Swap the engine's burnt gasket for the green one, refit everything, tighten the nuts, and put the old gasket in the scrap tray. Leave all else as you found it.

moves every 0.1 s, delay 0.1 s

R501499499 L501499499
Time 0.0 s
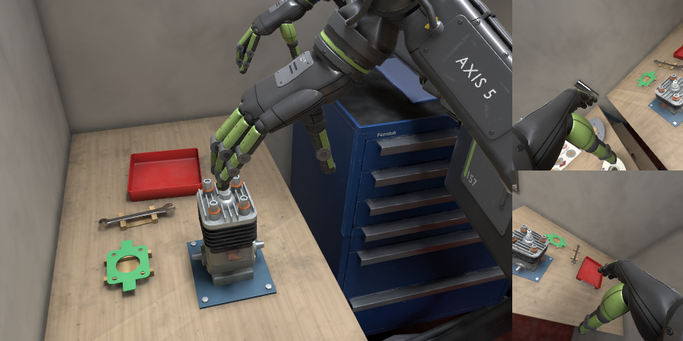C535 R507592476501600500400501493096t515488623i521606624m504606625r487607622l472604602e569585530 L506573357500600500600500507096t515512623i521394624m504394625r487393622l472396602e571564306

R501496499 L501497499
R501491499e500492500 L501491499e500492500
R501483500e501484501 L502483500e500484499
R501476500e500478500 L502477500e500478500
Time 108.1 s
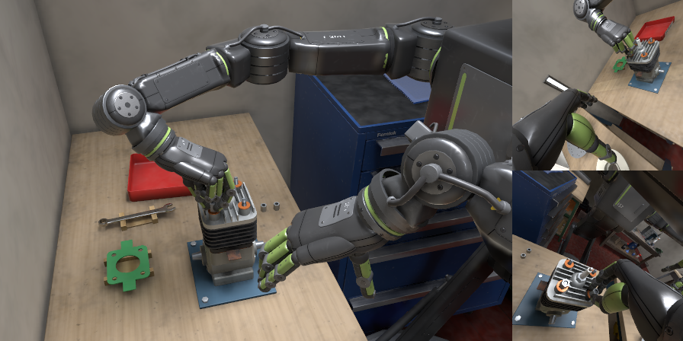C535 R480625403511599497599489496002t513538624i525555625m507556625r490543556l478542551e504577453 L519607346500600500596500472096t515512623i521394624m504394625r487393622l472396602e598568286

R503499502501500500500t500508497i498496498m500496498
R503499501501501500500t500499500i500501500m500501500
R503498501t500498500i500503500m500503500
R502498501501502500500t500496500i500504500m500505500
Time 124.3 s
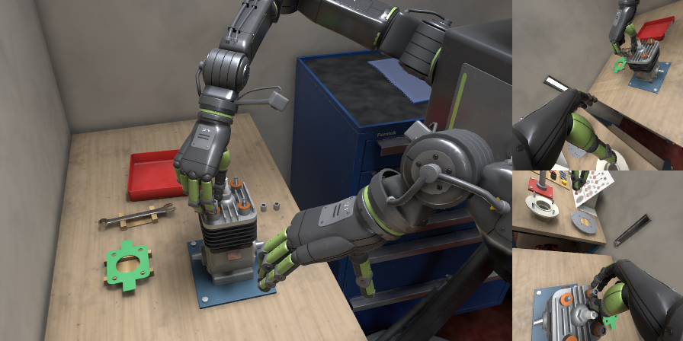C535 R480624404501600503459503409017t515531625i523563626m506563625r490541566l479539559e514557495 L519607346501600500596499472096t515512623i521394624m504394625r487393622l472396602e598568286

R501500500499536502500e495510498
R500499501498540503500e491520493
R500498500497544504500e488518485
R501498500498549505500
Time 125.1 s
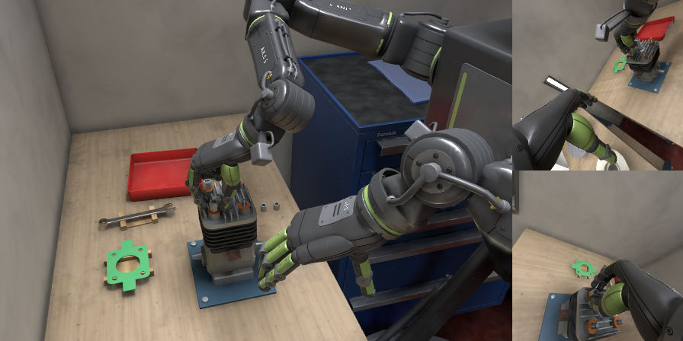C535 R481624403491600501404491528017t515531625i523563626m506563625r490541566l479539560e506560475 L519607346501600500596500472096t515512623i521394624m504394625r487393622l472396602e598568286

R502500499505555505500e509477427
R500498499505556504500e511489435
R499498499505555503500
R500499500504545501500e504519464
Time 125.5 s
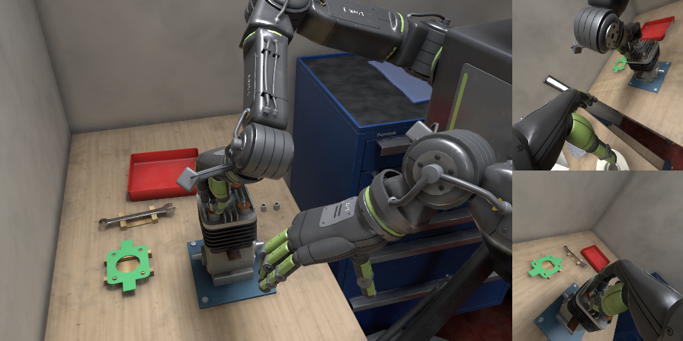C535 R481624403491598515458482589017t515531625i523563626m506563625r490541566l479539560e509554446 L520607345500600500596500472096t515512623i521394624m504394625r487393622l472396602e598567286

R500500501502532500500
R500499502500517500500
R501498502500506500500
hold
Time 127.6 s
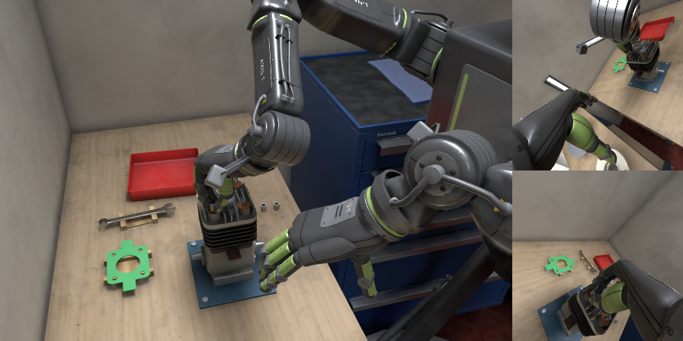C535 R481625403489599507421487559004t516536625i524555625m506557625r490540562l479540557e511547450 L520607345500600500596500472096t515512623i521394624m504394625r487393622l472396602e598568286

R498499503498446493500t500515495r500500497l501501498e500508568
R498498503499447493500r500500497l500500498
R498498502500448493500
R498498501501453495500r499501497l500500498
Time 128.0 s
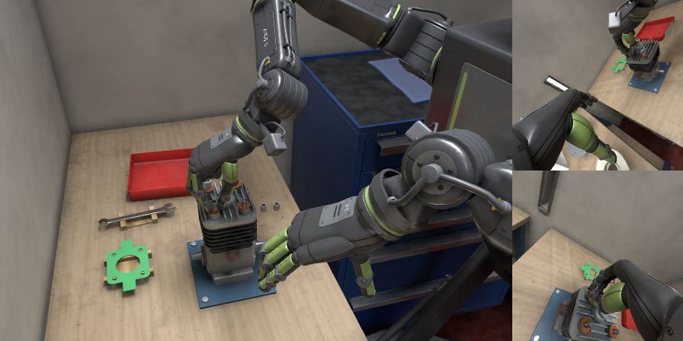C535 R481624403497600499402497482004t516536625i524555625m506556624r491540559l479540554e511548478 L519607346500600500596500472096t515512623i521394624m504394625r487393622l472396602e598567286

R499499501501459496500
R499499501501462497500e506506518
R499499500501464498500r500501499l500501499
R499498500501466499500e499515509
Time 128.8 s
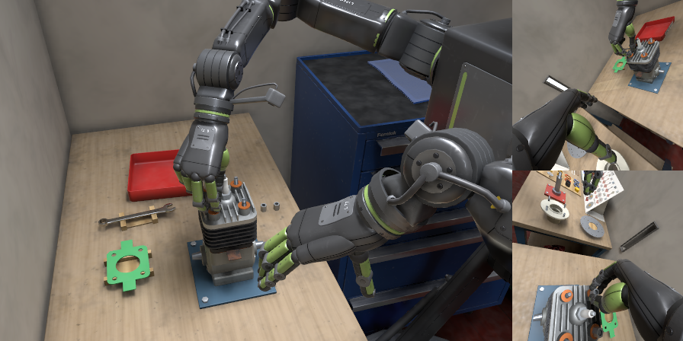C535 R481624404501600503477504403004t517537625i524555625m506556624r490542556l478542551e513561495 L519607346500600500596500472096t515512623i521394624m504394625r487393622l472396602e598567286

R500498501499458500500
R500498501498454500500
R500499501497450499500
R500499501496447497500e485512455
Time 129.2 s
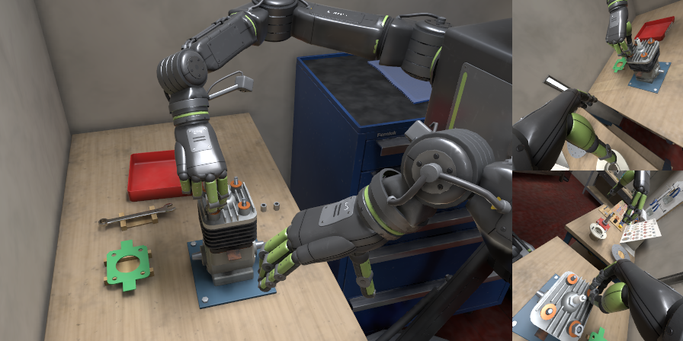C535 R480624404499600500541501409004t517537624i524556626m506557624r490542556l478542551e509570489 L519607346500600500596500472096t515512623i521394624m504394625r487393622l472396602e598567286

R500499500496445496500t499513495i498493497
R500499500497444495500
R500498500498451494500
R501498500500463495500e500501447
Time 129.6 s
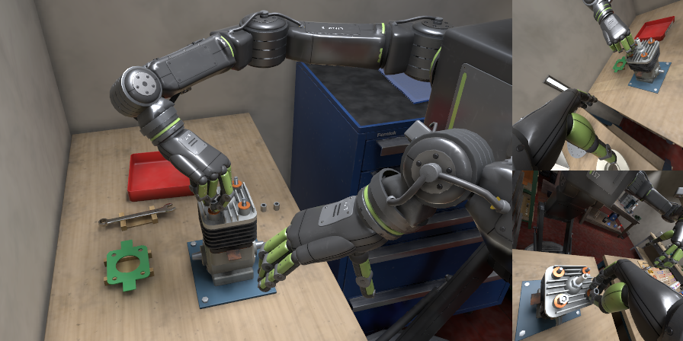C535 R480624403506600495594493467003t517538624i525556625m506557625r490542556l478542551e503575468 L519607346500600500596500472096t515512623i521394624m504394625r487393622l472396602e598568286

R502498500501478497500
R502498501501490499500
hold
R502498501
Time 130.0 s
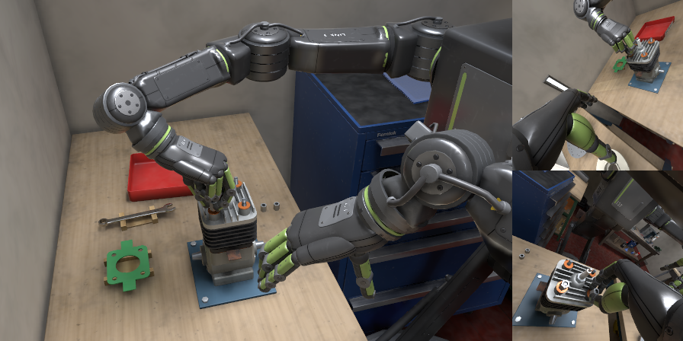C535 R480624403511599497599489495004t516538624i524556625m506557625r490542556l478542551e504576453 L519607346500600500596500472096t515512623i521394624m504394625r487393622l472396602e598567286

Rt499512496
R502498501500501500500t500506498i499497499m500497499
Rt500499500i500501500m500501500
R502498501500501500500t500498500i500503500m500503500
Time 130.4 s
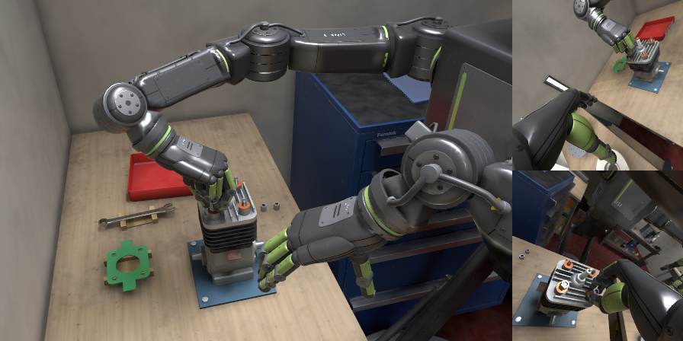C535 R480624403510599497599489494004t516537624i524556625m506557625r490542556l478542551e504576453 L519607346500600500596500472096t515512623i521394624m504394625r487393622l472396602e598567286

R502498501501502500500t500496500i500504500m500505500
R502499501501509501500t500496500i500504500
R502499501500519503500m500503500
R502499502501532505500i500503500m500501500r500499502l500499501
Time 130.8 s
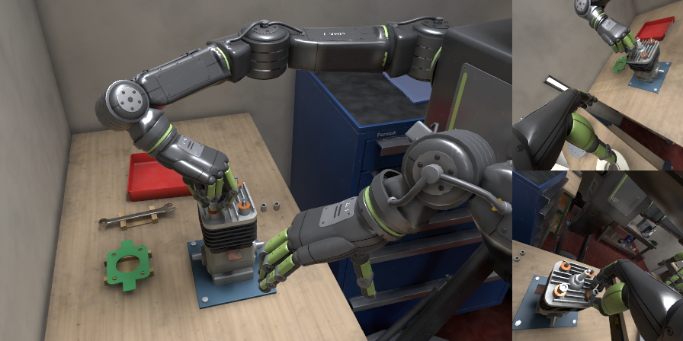C535 R481624403509600497598491484013t516532624i525560625m506562625r490542556l478542551e503576455 L520607345500600500596500472096t515512623i521394624m504394625r487393622l472396602e598567286

R502499503502545506500t499499500r500499504l501498503e503494554
R502499502503553505500i499501500r500498507l501498506
R502499501504555504500r500499506l500499504e513490553
R501499499504553503500
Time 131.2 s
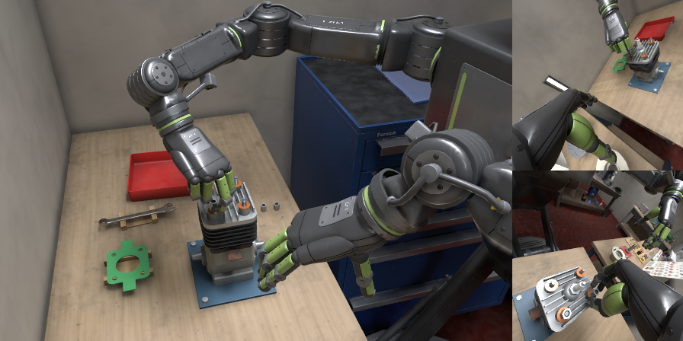C535 R480624404500600499566499424016t516531624i524562625m506562625r490541561l479540555e505574478 L519607346501600500596500472096t515512623i521394624m504394625r487393622l472396602e598568286

R501499498503550502500r500500502l500500502e514480532
R501499499502547501500r500500502
R501498500500542500500r500500502e511476515
R501499500500538500500r500500502l500500501
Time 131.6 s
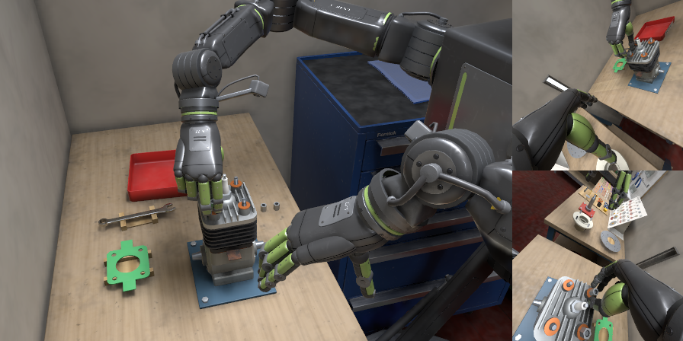C535 R480624404500600504498504400016t516531624i524562625m506562625r490540564l478540558e511566493 L519607346501600500596500472096t515512623i521394624m504394625r487393622l472396602e598568286

R501499500500536500500l500500501
R501499500499535500500
R501499501499535501500e502493499
R502499501499535501500l501499501e497507498
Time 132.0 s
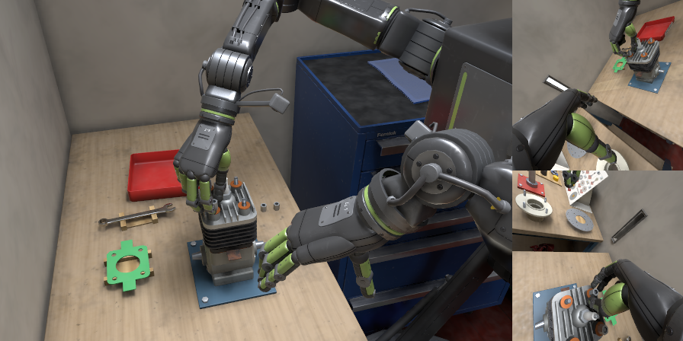C535 R480624404502600502447503415016t516531624i524562625m506562625r490540566l478540559e514556494 L519607346501600500596500472096t515512623i521394624m504394625r487393622l472396602e598567286

R501499501498539502500e492518494
R500498500497543504500e489519488
R501499500498547505500
R502499499499551506500
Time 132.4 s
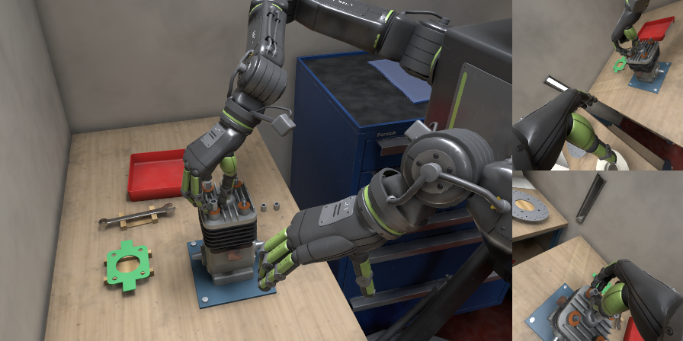C535 R481624404500600499412500452016t516531624i524562625m506562625r490540566l479539560e511561492 L519607346500600500596500472096t515512623i521394624m504394625r487393622l472396602e598568286

R502498498500554507500e485495444
R502499498501555508500e489493436
R502499498503555507500e496487430
R502500499505555505500e505479428
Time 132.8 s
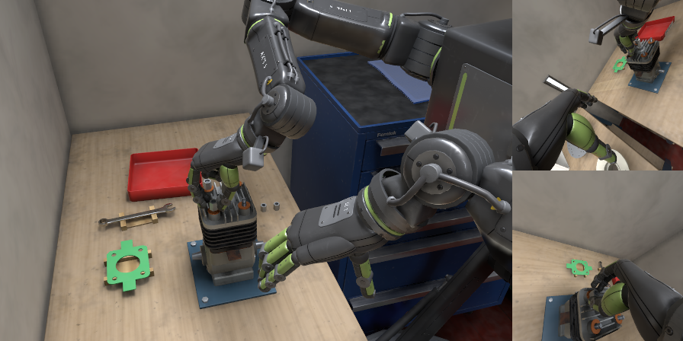C535 R481624403490599502409490539016t516531624i524562625m506562625r490540566l479539560e506560471 L519607346501600500596500472096t515512623i521394624m504394625r487393622l472396602e598568286

R500498499506555504500e511482431
R499497499505555504500
R500498499504548502500e505516459
R500500501502536500500
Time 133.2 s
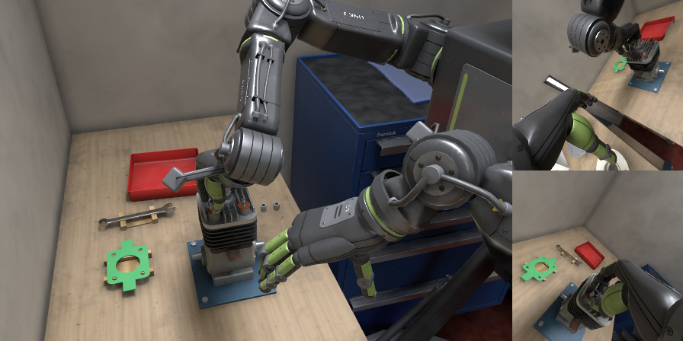C535 R481624403493598517467481593016t515531624i524562625m506562625r490540566l479539560e509556443 L520607345500600500596500472096t515512623i521394624m504394625r487393622l472396602e598568286

R500499502501522500500
hold
hold
hold
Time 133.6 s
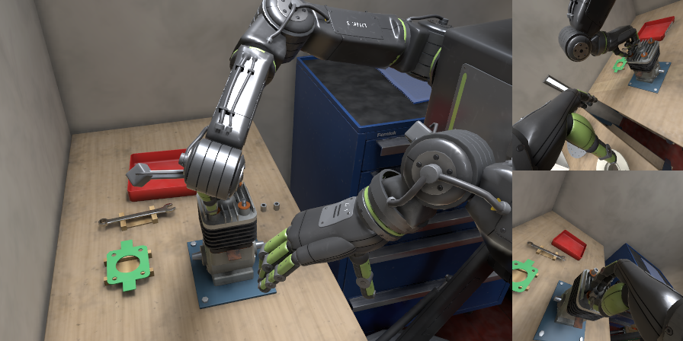C535 R481624403498598520494480598016t515531624i524562625m506562625r490540566l479539560e510559435 L519607345500600500596500472096t515512623i521394624m504394625r487393622l472396602e598567286

Rt500501500i500499500
Rt500505500i500495500m500496501
R500500501500499500500
R501500501500498500500t499503500i500495500m500496500
R501499502500496500500t500499500i500495500m500494500
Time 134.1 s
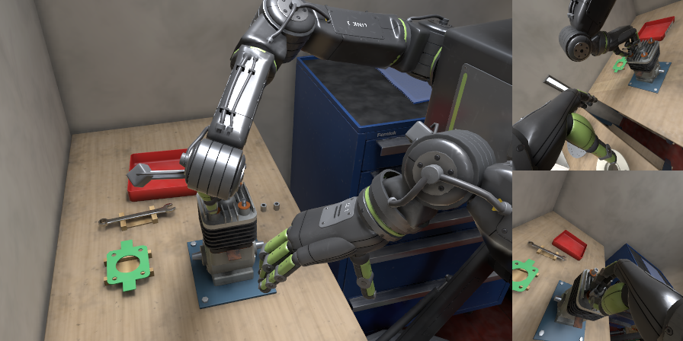C535 R481624403498598520493480598011t515533625i524559625m506560626r490540566l479539560e510559435 L519607345500600500596500472096t515512623i521394624m504394625r487393622l472396602e598568286

R501499502499488500500i500499500m500494500e501491505
R502499502498476500500t500503499i500499499m500499499
R502499503497462499500t500510498i499497499m500499498r500500499l500500499
R501499503496452498500t501514496i499494498m500497497r500500497l500500497e500476536
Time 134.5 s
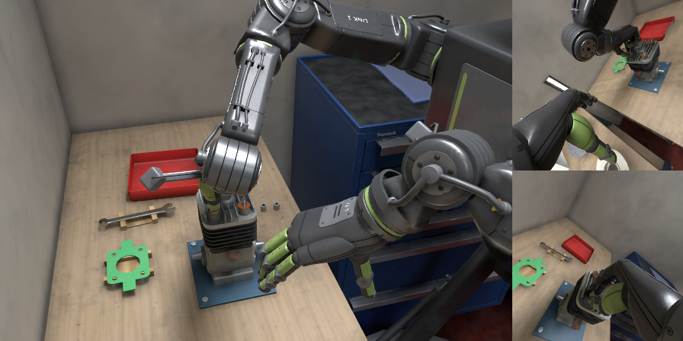C535 R481624403494598518473481594009t515532625i524557626m506556626r490540566l479539560e510555438 L520607345500600500596500472096t515512623i521394624m504394625r487393622l472396602e598567286

R501498503495448497500t501516495i498493497m500495497l501500497
R500498504495447495500m500494497r500500497
R499498504496446494500i499493497r500500497l501501497e503490560
R499498503498446493500t501515495i499494498e504501563
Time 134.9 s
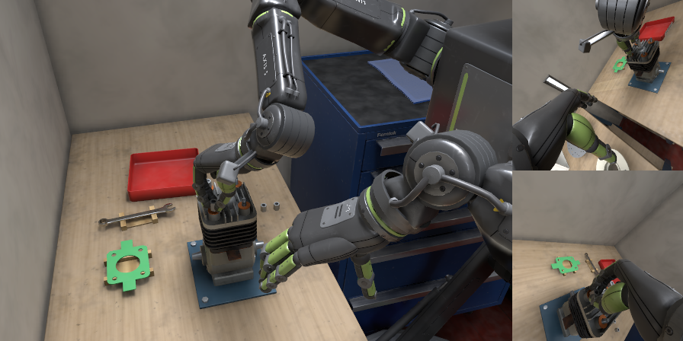C535 R481624403489599507420487558005t516536624i523555625m506556625r490540563l479539557e510546458 L520607345500600500596500472096t515512623i521394624m504394625r487393622l472396602e598568286

R499498502499446493500r500500497e504517566
R499498501500447494500t500515495r500500497l500500498
R499498501501453495500
R499499501502459496500i498493498r499501497l500500498
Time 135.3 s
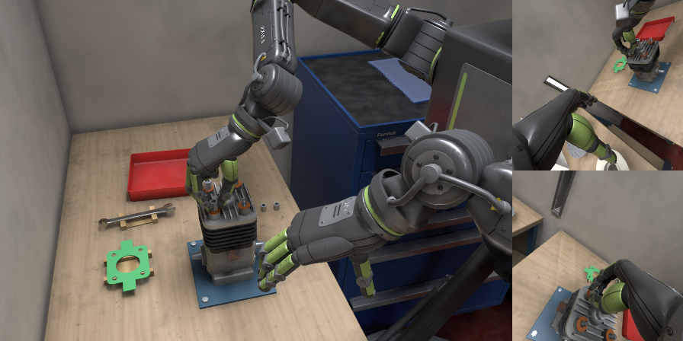C535 R481624404498600499405498470004t517536624i524555625m506555624r491540560l479540554e512550485 L519607346501600500596500472096t515512623i521394624m504394625r487393622l472396602e598568286

R499499500502462497500
R500499500501465498500
R500498500501466498500m500495498r500501499l500501499
R500498500501466499500e495524505
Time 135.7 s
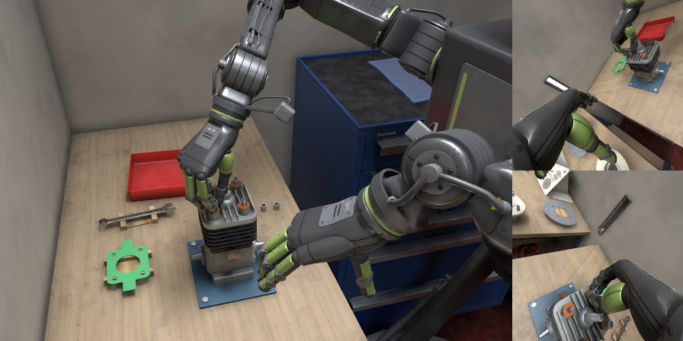C535 R481623404501600501438502422004t517536624i524555625m506555624r490541557l479540552e514554494 L519607346500600500596500472096t515512623i521394624m504394625r487393622l472396602e598568286

R500499500501465500500
R501499501500463500500r500501499l500501499
R501499501500461500500
R501499501499458500500
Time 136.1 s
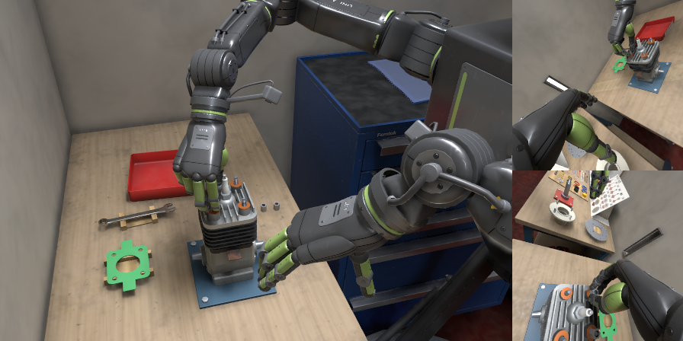C535 R480623403500600503486503401004t517536625i524556625m506555624r490542557l478541551e512564495 L519607346500600500596500472096t515512623i521394624m504394625r487393622l472396602e598567286

R501499501498454500500
R501498501497450499500t498514495r499501500e486513465
R500498501496447497500
R500499501496446496500
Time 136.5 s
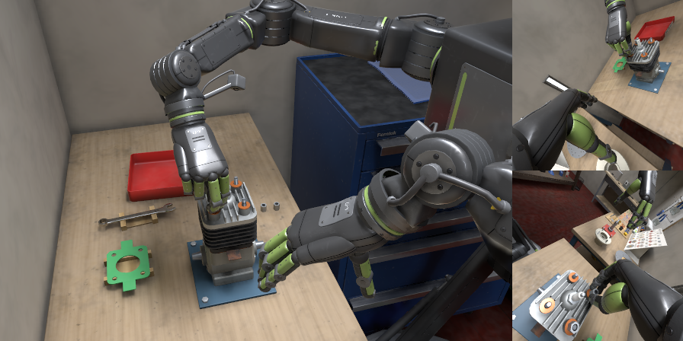C535 R480623403499600499551500414004t516537624i524556626m507556625r490542556l478542550e507572485 L519607346500600500596500472096t515512623i521394624m504394625r487393622l472396602e598568286

R500499501497446495500e489507435
R500499500499454495500t501514495m499494497
R500498500500466496500
R501499501500481498500
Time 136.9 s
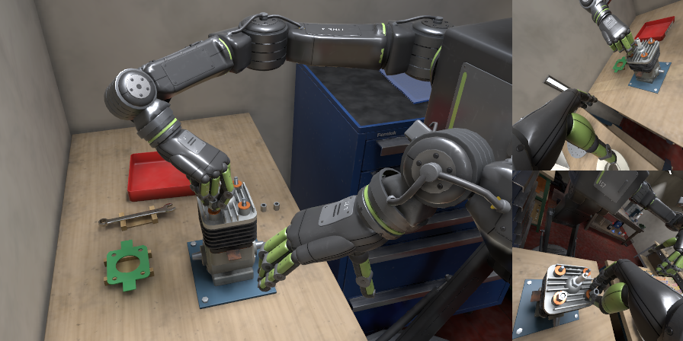C535 R480623403508600496596491474004t515537624i524556626m506556625r489543556l478542550e503575461 L519607346500600500596500472096t515512623i521394624m504394625r487393622l472396602e598567286

R502499501501493499500
R502499501501498500500t501512496i499494498m500495498
Rt501511496
hold
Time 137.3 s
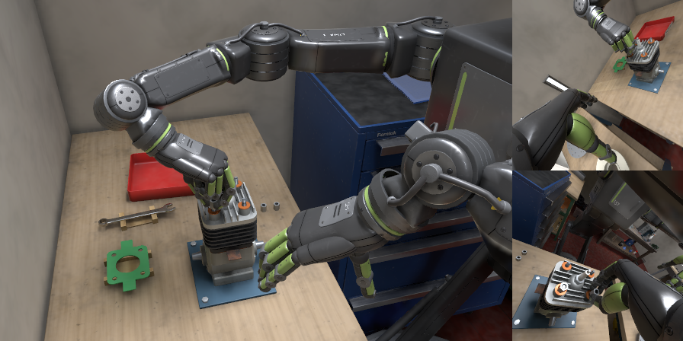C535 R481623403511599497599489491004t515537624i524556626m506556625r489543556l478542550e503576454 L519607346500600500596500472096t515512623i521394624m504394625r487393622l472396602e598567286

R501497501t501512496
R501494501
R501490501
R501485501
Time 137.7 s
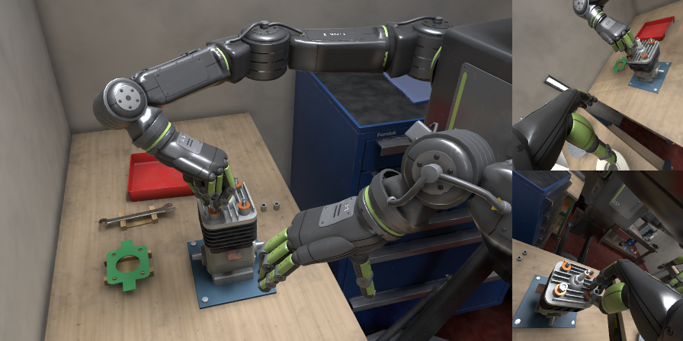C535 R480622403511599497599489491004t516537624i524556626m506556625r489543556l478542550e503576454 L519607345500600500596500472096t515512623i521394624m504394625r487393622l472396602e598567286

R502478503500501501500t501513495i498493497
R503474507500503501500m500494497e500484508
R506479521500512500500e500486533
R511489537500522500500e504493564
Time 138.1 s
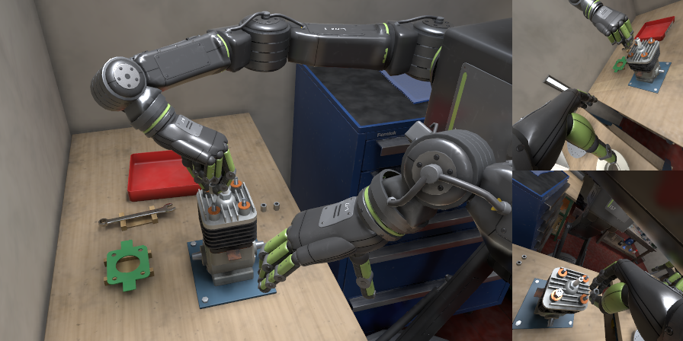C535 R481614404510599497599490489004t516537624i524556625m506556625r489543556l478542550e504571457 L519607345500600500596500472096t515512623i521394624m504394625r487393622l472396602e598567286

R515497550500530499500e513500583
R517501556499534499500e524505588
R517509555499533499500e532507580
R516516550500531499500
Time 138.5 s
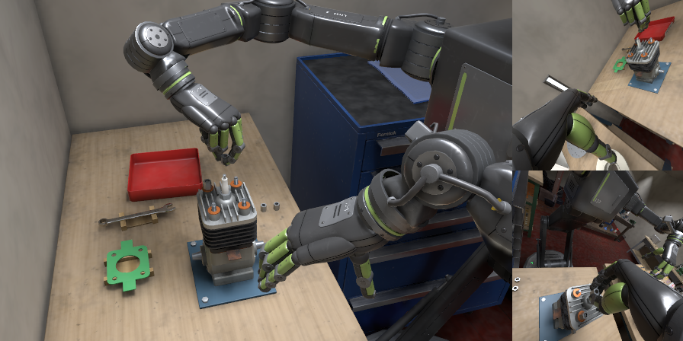C535 R486612424508599493586489450004t516537624i524556625m506556625r489543556l478542550e509570490 L519607346500600500596500472096t515512623i521394624m504394625r487393622l472396602e598568286

R514528542500527499500
R512540535500523500500
R510546531500520500500
R509547530500519500500
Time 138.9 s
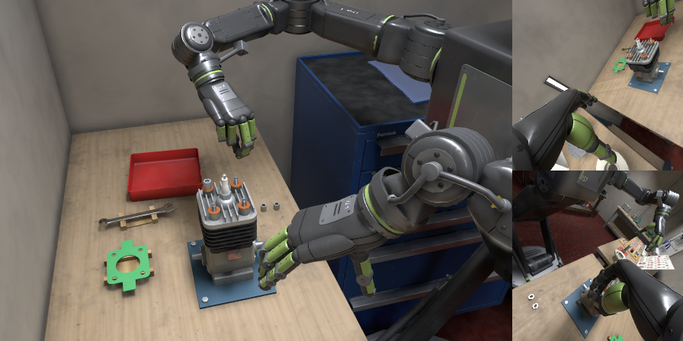C535 R491624443506599490558489419004t516537624i524556625m506556625r489543556l478542550e525576516 L519607346500600500596500472096t515512623i521394624m504394625r487393622l472396602e598568286

R508549525500515500500
R507551517500511500500e512507509
R505553511500507500500e502507501
R502553506500505501500e495508496
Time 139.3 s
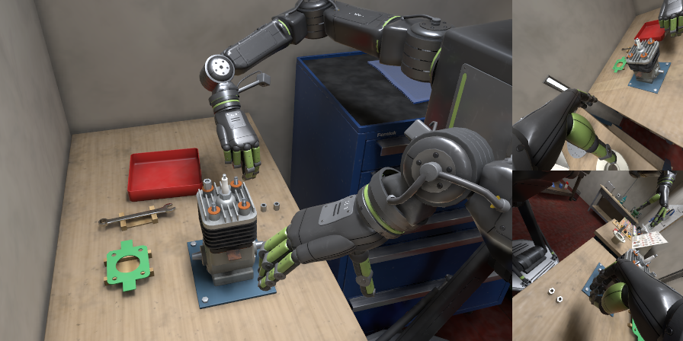C535 R493647454504599489537488408004t516537624i524556625m506556625r489543556l478542550e535581525 L519607346501600500596500472096t515512623i521394624m504394625r487393622l472396602e598568286

R502545503
R502532502500501501500
R502522501
R501514500
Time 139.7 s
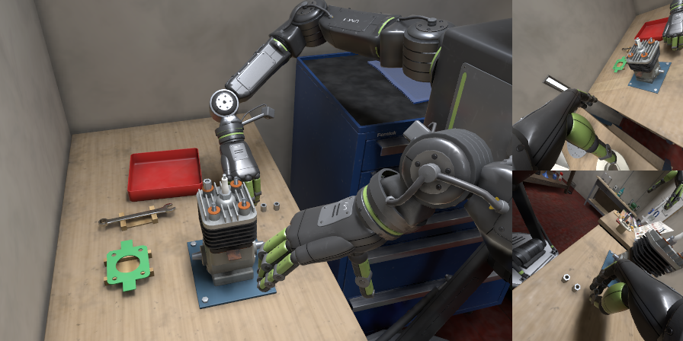C535 R494665456503599489533489406004t516537624i524556625m506556625r489543556l478542550e533585523 L519607346501600500596499472096t515512623i521394624m504394625r487393622l472396602e598568286

R501507499
R501503499
hold
hold
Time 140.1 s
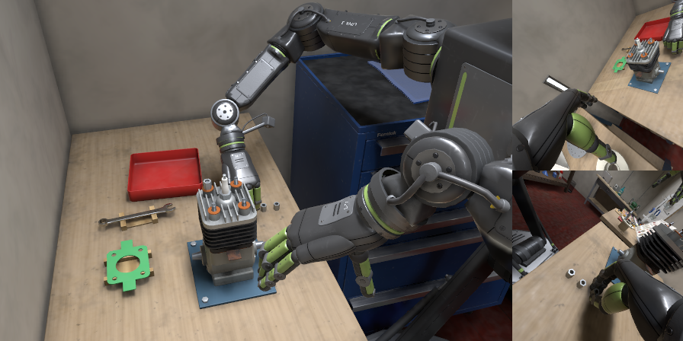C535 R494672457502599489533489406004t516537624i524556625m506556625r489543556l478542550e531586522 L519607346500600500596500472096t515512623i521394624m504394625r487393622l472396602e598568286

R501500500500501500500t500508498i499496499m500497499
Rt500501500i500499500m500499500
Rt500498500i500502500m500502500
R501499500t500496500i500504500m500504500
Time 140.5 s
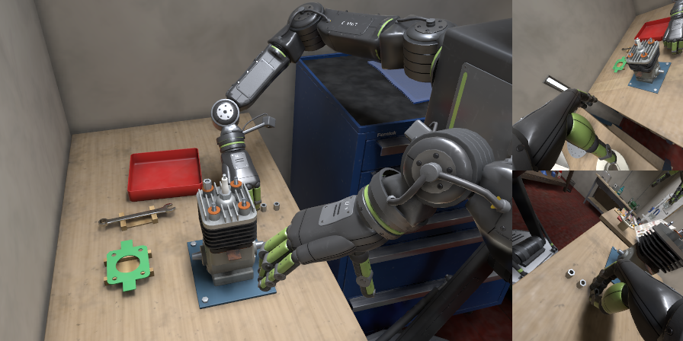C535 R494672456502599489532489406005t516536624i524557626m506557625r489543556l478542550e532586522 L519607346500600500596500472096t515512623i521394624m504394625r487393622l472396602e598568286

R501493500t500492500i500509500m500508500r500499501l500499501
R501485500500501500500t500491500i500509499m500509500r500500503l501497503
R500474498500508500500t500495500m500506500r500499504l500499504
R498465497501517500500i500502500m500502500r501497504l501499503
